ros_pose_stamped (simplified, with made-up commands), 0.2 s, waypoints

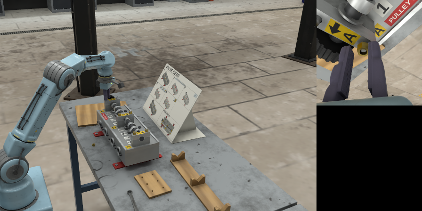R 546 267 185, -1 -1 -100, -64 -77 1, 20. Base. Camera 83 -1295 922, 39 81 -43, 90 -43 1
pose: {position: {x: 0.5460, y: 0.2669, z: 0.1855}, orientation: {x: 0.940, y: -0.341, z: -0.005, w: 0.005}}
gripper: {position: 0.0202}
base: {forward: 0.0000, left: 0.0000, turn_left: 0.000}

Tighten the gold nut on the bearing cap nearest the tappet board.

pose: {position: {x: 0.5451, y: 0.2670, z: 0.1857}, orientation: {x: 0.938, y: -0.348, z: -0.005, w: 0.004}}
gripper: {position: 0.0009}
base: {forward: 0.0000, left: -0.0006, turn_left: 0.000}
